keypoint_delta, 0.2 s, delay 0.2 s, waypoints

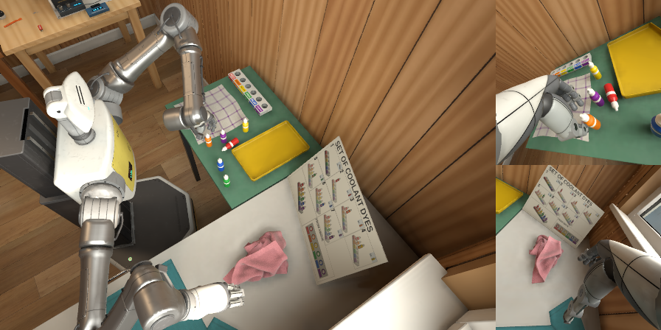R -88 921 89, 0 100 0, 98 0 22, 104, tips 9 -10 133, 25 112 135, 7 113 135, -11 113 131. L -167 1065 720, 0 100 0, -54 0 -84, 37, tips 14 -24 134, 26 -77 135, 6 -77 136, -11 -44 71. Base. Camera 1154, 0 88 47, 100 0 0

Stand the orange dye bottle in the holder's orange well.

R500500500500501500500500500 L500538500507500510494500489t501494500i500506500m500506500r500500500 B500500501
